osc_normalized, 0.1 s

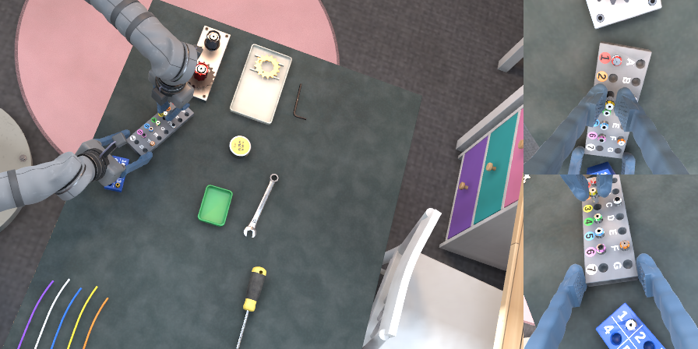R 626 79 23, 27 69 -67, 93 -36 0, 59. L 660 190 49, 0 0 -100, 94 -35 0, 10. Camera 875 -466 1576, 3 37 -93, 91 37 18

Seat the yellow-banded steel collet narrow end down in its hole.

[0.000, 0.000, 0.000, 0.000, 0.000, 0.000, 0.14, 0.000, 0.001, -0.025, 0.000, 0.000, 0.000, 0.85]
